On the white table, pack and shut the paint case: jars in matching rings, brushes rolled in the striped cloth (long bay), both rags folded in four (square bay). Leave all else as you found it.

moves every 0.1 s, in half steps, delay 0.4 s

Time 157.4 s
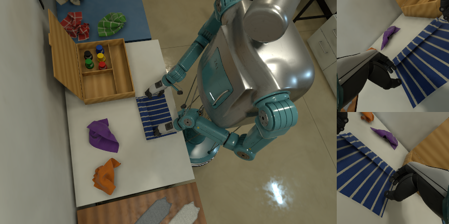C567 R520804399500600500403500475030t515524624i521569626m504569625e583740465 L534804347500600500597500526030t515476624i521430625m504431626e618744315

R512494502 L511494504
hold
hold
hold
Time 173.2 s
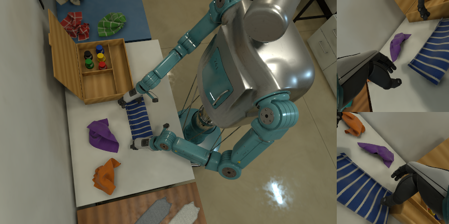C567 R489795378501600499404501472070t515504625i521589626m504589625e556740444 L506795320500600500600500491030t515476624i521430625m504430625e595735290

R518496492 L520496482500512500500
R508498497 L509498493
hold
hold
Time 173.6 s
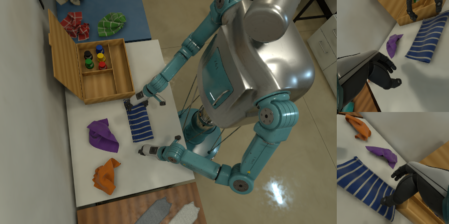C567 R496793375501600500404501472070t515504625i521589626m504589625e560742443 L515794313500600500597500474030t515476624i521430625m504430625e601728278

hold
R506508496t500504500i500496500m500496500
R512516490500502500500
R519524484
R520528482501502503500t500505500
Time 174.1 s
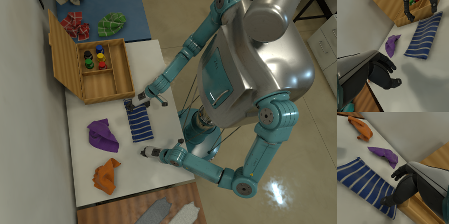C567 R497793375501600500404501472070t515504625i521589626m504589625e561742443 L515793312500600500596500473030t515476624i521430625m504430625e602727276

R521530480t500501500
R521532480t500503500i500498500m500498500
R519534484500502500500t500499500i500500499m500499500
R516536487m500501500
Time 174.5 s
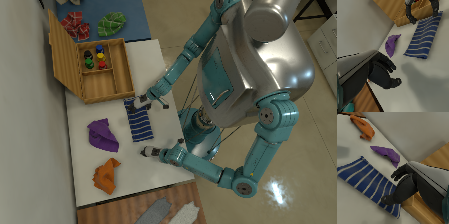C567 R500798372500600500404500473062t515508625i521586626m504586625e563742440 L515793312500600500596500473030t515476624i521430625m504430625e602727276

R509540493t500498500i500501500m500501500
R503540497
R500534500
R500524500
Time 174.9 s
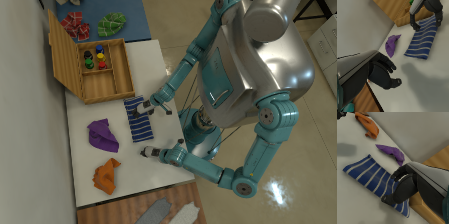C567 R504805368500600500403500474060t515510625i521585625m504585625e566743436 L515793312500600500596500473030t515476624i521430625m504430625e602727276

R500512500
hold
hold
hold
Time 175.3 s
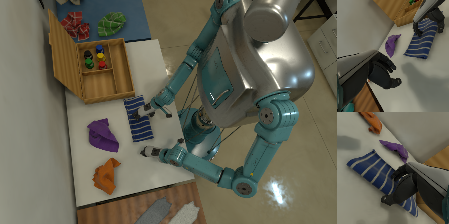C567 R504812368500600500403500474062t515508625i521585625m504585625e566743434 L515793312500600500596500473030t515476624i521430625m504430625e602727276

Rt500502500i500498500m500497500
Rt500505500i500495500m500495500
Rm500495500
Rt500504500i500495500m500495500
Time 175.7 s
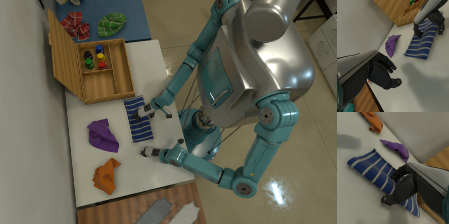C567 R504813368500600500403500474062t515508625i521585626m504585625e566743434 L515793312500600500596500473030t515476624i521430625m504430625e602727276

Rt500504500i500495500m500495500
Rt500504500i500495500m500495500
Rt500504500i500495500m500495500
Rt500504500i500495500m500495500
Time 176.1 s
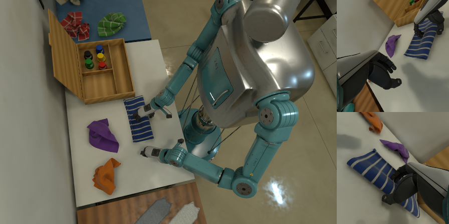C567 R504813368500600500403500474052t515513625i521580626m504580625e566743434 L515793312500600500596500473030t515476624i521430625m504430625e602727276

Rt500504500i500495500m500495500
Rt500504500i500494500m500495500
Rt500505500i500494500m500495500
Rt500505500i500494500m500495500
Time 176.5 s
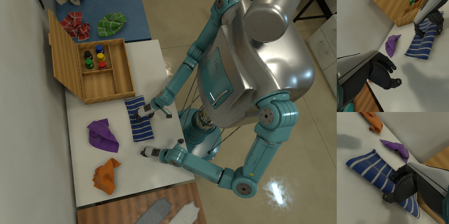C567 R504813368500600500403500474041t515518625i521574626m504573625e566743434 L515793312500600500596500473030t515476624i521430625m504430625e602727276

Rt500505500i500494500m500495500
Rt500506500i500494500m500495500
Rt500502500i500493500m500494500
Ri500494499m500494499
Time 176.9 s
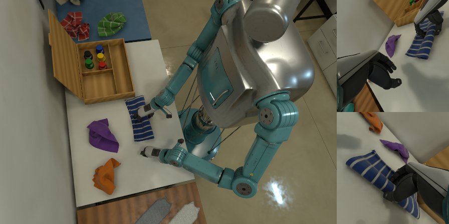C567 R504812368500600500403500474032t515521625i521568626m504568625e566743434 L515793312500600500596500473030t515476624i521430625m504430625e602727276

Rt500502499i500498499m500494499
Rm500494499
Rm500495500
Rm500495500
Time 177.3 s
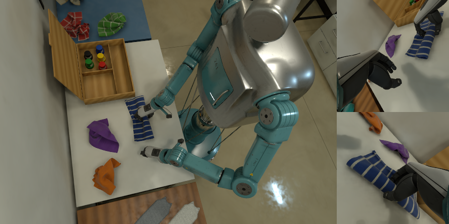C567 R504813368500600500403500474025t515522625i521562626m504562625e566743434 L515793312500600500596500473030t515476624i521430625m504430625e602727276

Rm500495500
Rm500494500
Rm500494500
Rm500493499
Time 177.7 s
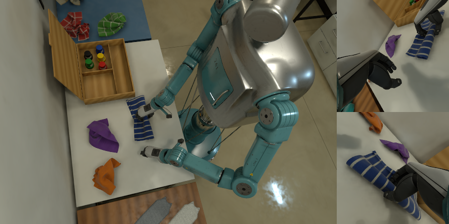C567 R504813368500600500403500474024t515522624i521564625m504558626e566743434 L515793312500600500596500473030t515476624i521430625m504430625e602727276

Rm500495499
Rt500509499i500497499m500496498
Rt500514498i500493498m500495497
Rt500518496i499491497m501494496
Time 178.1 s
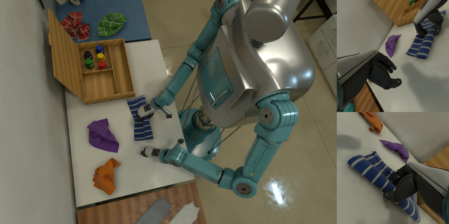C567 R504812368500600500403500474024t516520625i521564625m504554627e566743434 L515793312500600500596500473030t515476624i521430625m504430625e602727276

Rm501493496
Rt500514497i500496499m501493497
Rt500505500i500501501m500496499
Rt499503500i500502501
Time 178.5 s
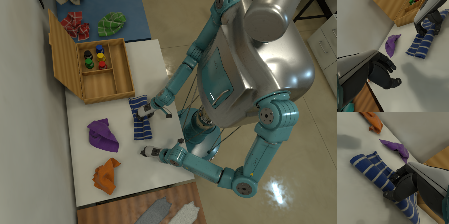C567 R504812368500600500404500474015t516526624i521557623m504554626e566743434 L516793312500600500596500473030t515476624i521430625m504430625e602727276

Rt499504500i500501501m500495499
Rt499505499i500499500
Rm500494498
Rt500506499i500498500
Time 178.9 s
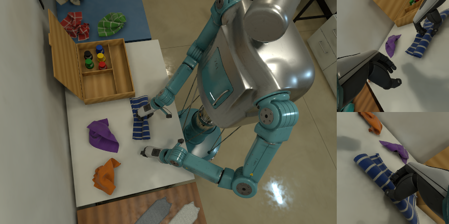C567 R504811367500600500404499474012t516528624i521557624m504554626e566743434 L515793312500600500596500473030t515476624i521430625m504430625e602727276

hold
hold
Rt500507499
R503510503
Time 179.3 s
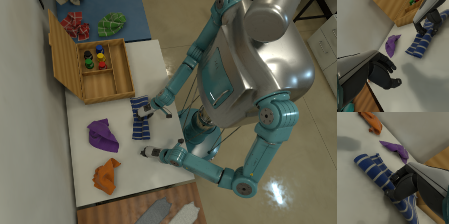C567 R504811367500600500404500474012t516528624i521557624m503552626e566743434 L516793312500600500596500473030t515476624i521430625m504430625e602727276

R503506503m501494499
R501500503i500499500e494500504
R500492500i500498500
R499486497t500507498m501494497
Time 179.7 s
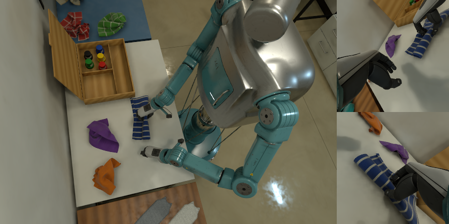C567 R504811367500600500404500474012t516528624i521556624m503552626e566743434 L516793312500600500596500473030t515476624i521430625m504430625e602727276

R498480495t500509498i500496499m501494497
R495478492t500510498m500493497
R493478491t499508499m500494498
R495478492t499507499i500498499
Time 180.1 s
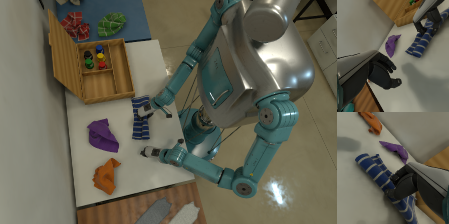C567 R504810367500600500403500474010t516529624i521557625m504551627e565743434 L515793312500600500596500473030t515476624i521430625m504430625e602727276

R495478492i500497499
R493480491t499508498
R494480489
R494480489
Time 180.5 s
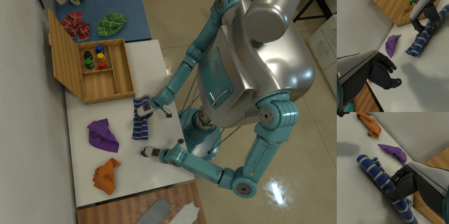C567 R503805366500600500403500474010t516528625i521556625m504550627e564742434 L515793312500600500596500473030t515476624i521430625m504430625e602727276

R496484494
R497488497i500497499
R499494497
hold
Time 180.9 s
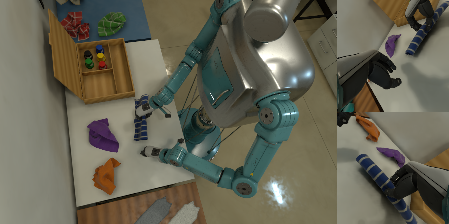C567 R502801364500600500403500474009t516528625i521556625m504550627e563742432 L515793312500600500596500473030t515476624i521430625m504430625e602727276

hold
hold
R494502498501496498500
R488502498501492498500
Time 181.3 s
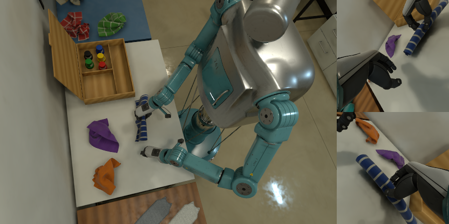C567 R501799363500600500403500474009t516528625i521556625m504550627e563742432 L515793312500600500596500473030t515476624i521430625m504430625e602727276

R484502496500490500500
R482504495500488500500
R481506493500486500500
R479506492500486500500
R481508493500488500500
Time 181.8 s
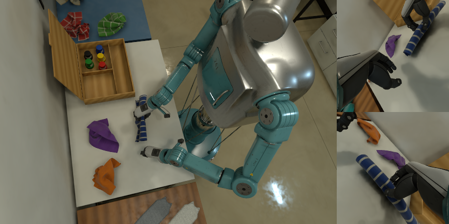C567 R499800362500600500405501468009t516528625i521556625m504550627e561741432 L515793312500600500596500473030t515476624i521430625m504430625e602727276

R483508494500490500500
R483510494500492500500
R483508494500494500500
R482510495500494500500
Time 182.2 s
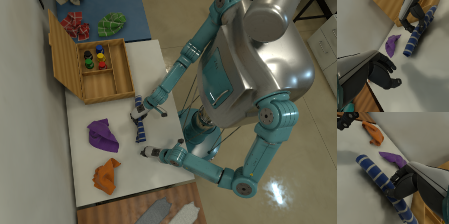C567 R495801361501600501408501460009t516529625i521556625m504550627e556740432 L515793312500600500596500473030t515476624i521430625m504430625e602727276

R482510495
R484512496500496500500
R484512496500496500500
R484512496499494502500
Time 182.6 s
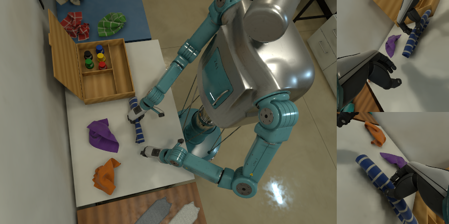C567 R491804360500600501411501455009t516529625i521556625m504550627e553738430 L515793312500600500596500473030t515476624i521430625m504430625e602727276

R485512494
R485514494
R485514494
R486514497e479486488
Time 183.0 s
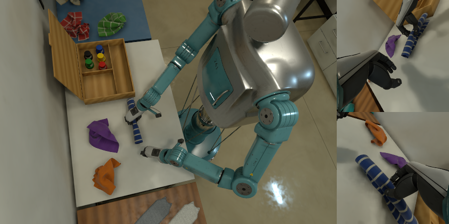C567 R488806359500600501412500452009t516529625i521556625m504550627e550737428 L515793312500600500596500473030t515476624i521430625m504430625e602727276

R486514497e478486490
R487512499e482488491
R493508497e487492491
R496504499
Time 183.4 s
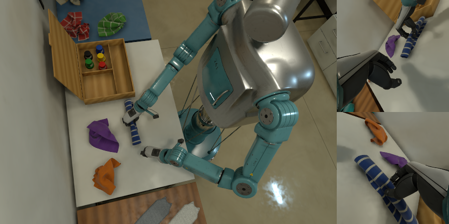C567 R485809358500600501412500452009t516529625i521556625m504550627e547734425 L515793312500600500596500473030t515476624i521430625m504430625e602727276

hold
Rt500510498i500496499m501494497
Rt500512497
Rt500513497i499495499m501493497
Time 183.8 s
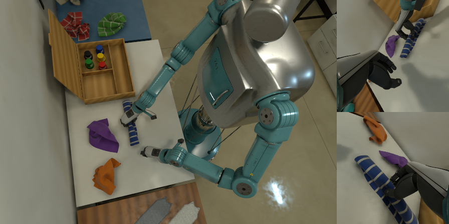C567 R484810357500600501412500452010t516528625i521555625m504550627e544732423 L515793312500600500596500473030t515476624i521430625m504430625e602727276

Rt500515496i499494498
Rt500516495i499493497m500492496
Rt500517495
hold
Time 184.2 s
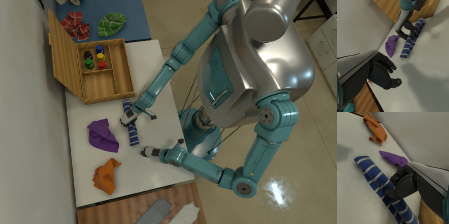C567 R484810357500600501412500452009t517528625i521555625m504550627e544732423 L515793312500600500596500473030t515476624i521430625m504430625e602727276

hold
hold
hold
hold
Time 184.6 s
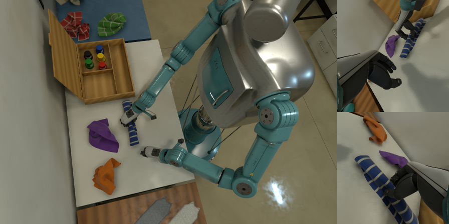C567 R484810357500600501412500452008t517528625i521554624m504549627e544732423 L515793312500600500596500473030t515476624i521430625m504430625e602727276

hold
hold
hold
hold
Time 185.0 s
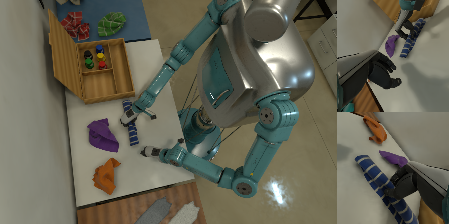C567 R484810357500600501412500452008t517528625i521554624m504549627e544732423 L515793312500600500596500473030t515476624i521430625m504430625e602727276

hold
hold
hold
hold
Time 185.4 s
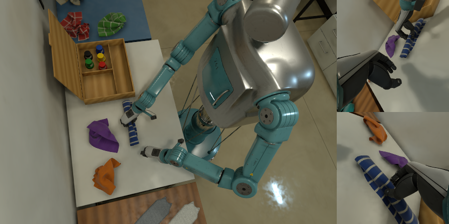C567 R484810357500600501412500452008t517528625i521554624m504549627e544732423 L515793312500600500596500473030t515476624i521430625m504430625e602727276

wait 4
R501502503501510498500t499512497i500498499m501498498
R503500503499520497500t499497500i500513502m500516501e499500497
R506500502498526499500t498482500i500528501m500531500e498498499
R504498501500526500500t499477500i500525501m500532499
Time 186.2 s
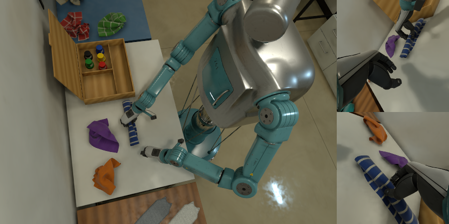C567 R484810357500600501412500452008t517528625i521554624m503549627e544732423 L515793312500600500596500473030t515476624i521430625m504430625e602727276

R503496499500516500500t499479500i500522499e500498496
R502498501500506500500t500490499m501512498
Rt500496500
hold
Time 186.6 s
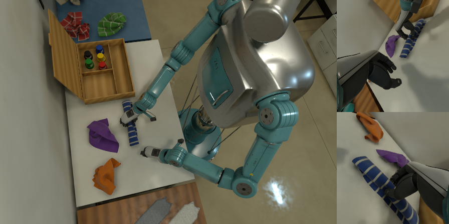C567 R484810358501600500406501467044t515516625i521576626m504575627e544732422 L515793312500600500596500473030t515476624i521430625m504430625e602727276

hold
hold
hold
R501506498500504500500
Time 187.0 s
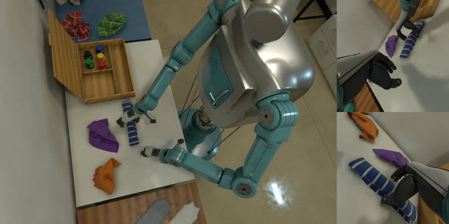C567 R484810358501600500405501470065t515506624i521587625m504586625e544732422 L515793312500600500596500473030t515476624i521430625m504430625e602727276

R503512499500506500500e498494489
R503512499499506502500e496494488
R500512500499506502500e496494488
R501508498e497496490
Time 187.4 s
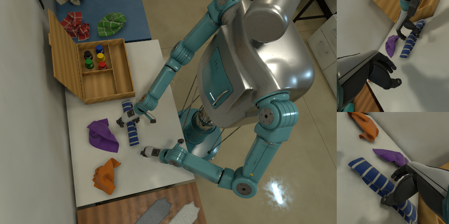C567 R484810358501600500405501470066t515506625i521587625m505587625e544732421 L515793312500600500596500473030t515476624i521430625m504430625e602727276

R501502498500502500500e497500497
hold
R499500502
hold
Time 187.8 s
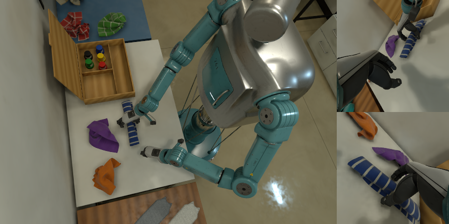C567 R485813358500600500403500474066t515506625i521587625m505587625e543731419 L515793312500600500596500473030t515476624i521430625m504430625e602727276

hold
hold
hold
R500502500
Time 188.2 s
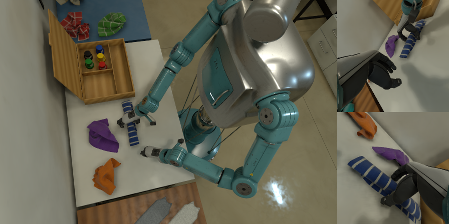C567 R485813358500600500403500475066t515506625i521587625m505587625e543731419 L515793312500600500596500473030t515476624i521430625m504430625e602727276

R500504500
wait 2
Rt500502499i500496500m500497500
Rt500504499i500494500m500495500
Rt500505500
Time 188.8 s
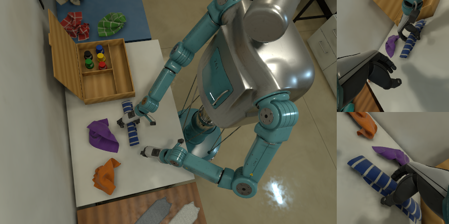C567 R485813358500600500403500475066t515506625i521587625m505587625e543731419 L515793312500600500596500473030t515476624i521430625m504430625e602727276

Rt500506500i500495500m500495500
Rt500505500i500495500m500495500
Rt500505500i500495500m500495500
Rt500504500i500495500m500495500
Rt500504500i500495500m500495500
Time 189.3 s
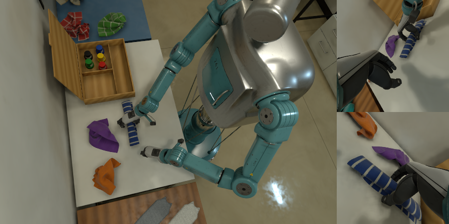C567 R485813358500600500403500475055t515511624i521581625m505581625e543731419 L515793312500600500596500473030t515476624i521430625m504430625e602727276

Rt500504500i500495500m500495500
Rt500504500i500496500m500495500
Rt500504500i500496500m499495500
Rt500504500i500496500m499496500
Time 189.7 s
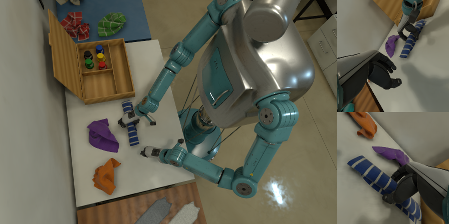C567 R485813358500600500403500475044t515516624i521575625m505575625e543731419 L515793312500600500596500473030t515476624i521430625m504430625e602727276

Rt500504500i500496500m500496500
Rt500504500i500496500m500495500
Rt500504500i500496500
Rt500505500i500496500m500495500
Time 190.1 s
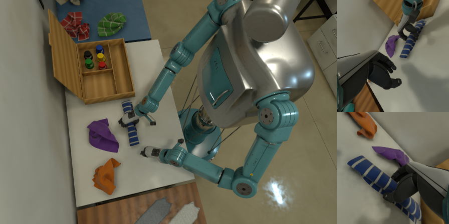C567 R485813358500600500403500475036t515519624i521571625m504570625e543731419 L515793312500600500596500473030t515476624i521430625m504430625e602727276

R500502500t500505500i500495500m500495500
Rt500505500i500495500m500495500
Rt500506500i500495500m500495500
Rt500506500i500495500m500495500
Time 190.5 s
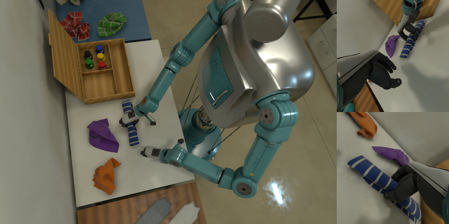C567 R485813358500600500403500475027t515523624i521566625m504565625e543731419 L515793312500600500596500473030t515476624i521430625m504430625e602727276

Rt500507500i500495500m500495500
Rt500509500i500494500m500494500
Rt500504499i500493499m500493499
Ri500492499m500497499
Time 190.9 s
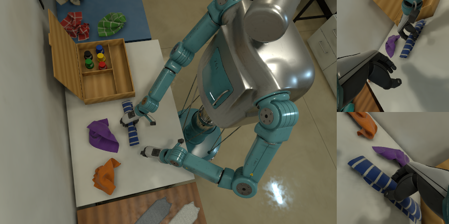C567 R485813358500600500403500475022t515524625i521562626m504560626e543731419 L515793312500600500596500473030t515476624i521430625m504430625e602727276

Rt500512498i500494498m500496498
Rt501519496i500492497m501495497
Rt502524494i499489495m501493497
Rt502520494i499490496
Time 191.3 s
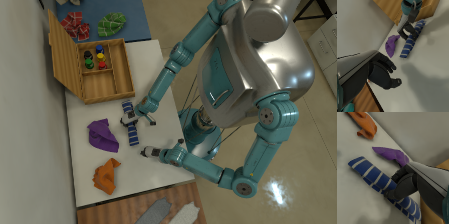C567 R485813358500600500403500475021t515522625i521559627m504558626e543731419 L515793312500600500596500473030t515476624i521430625m504430625e602727276

hold
hold
hold
hold
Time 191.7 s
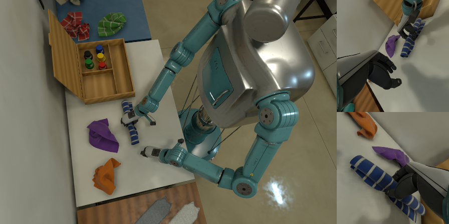C567 R485813358500600500403500475010t514531624i521555625m505556625e543731419 L515793312500600500596500473030t515476624i521430625m504430625e602727276

hold
hold
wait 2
R500496500
R500492500
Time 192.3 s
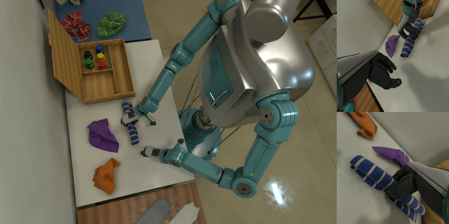C567 R485813358500600500403500475010t514531624i521555625m505556625e543731419 L515793312500600500596500473030t515476624i521430625m504430625e602727276

R500486500e491498513
R500482500e487496517
R500478500e490498515
R500480500e495502513
R500480500e496502511
